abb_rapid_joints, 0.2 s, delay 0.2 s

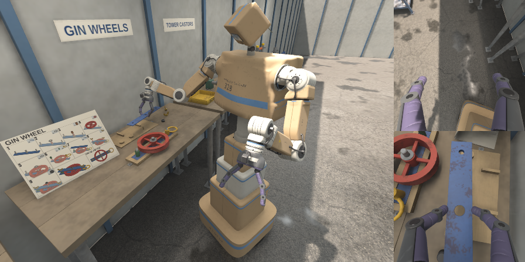R joints 41 17 58 77 12 -112 -7, 423 -568 111, 44 25 -86, 50 -87 0, 43, tips 0 -29 146, 0 30 146. L joints 19 17 -5 120 17 -107 100, 461 373 164, 51 19 -84, 34 -94 0, 126, tips 0 75 146, 0 -74 147. Torso joints 589. Base. Camera 833 649 678, -50 -70 -51, -80 60 -4
T_ROB_R: MoveAbsJ [41.3,16.9,57.6,77.2,11.9,-111.5,-6.7], vmax, fine, tool0;
T_ROB_R: g_MoveTo 43.0;
T_ROB_R: Set_thumb [0.0,-29.5,145.5];
T_ROB_R: Set_index [0.0,30.2,146.3];
T_ROB_L: MoveAbsJ [18.7,17.4,-5.4,119.8,16.9,-107.0,99.8], vmax, fine, tool0;
T_ROB_L: g_MoveTo 126.1;
T_ROB_L: Set_thumb [0.0,74.6,146.0];
T_ROB_L: Set_index [0.0,-74.0,146.6];
Set_torso [589.0];
Set_base [0.0,0.0,0.0];

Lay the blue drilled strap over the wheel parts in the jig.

T_ROB_R: MoveAbsJ [41.6,17.0,57.2,76.9,11.9,-111.5,-6.5], vmax, fine, tool0;
T_ROB_R: g_MoveTo 28.1;
T_ROB_R: Set_thumb [0.0,1.1,133.6];
T_ROB_R: Set_index [0.0,-13.9,126.2];
T_ROB_L: MoveAbsJ [19.0,17.3,-5.4,119.1,16.9,-106.7,99.7], vmax, fine, tool0;
T_ROB_L: Set_index [0.0,-74.1,146.5];
Set_base [-106.0,-9.5,4.2];
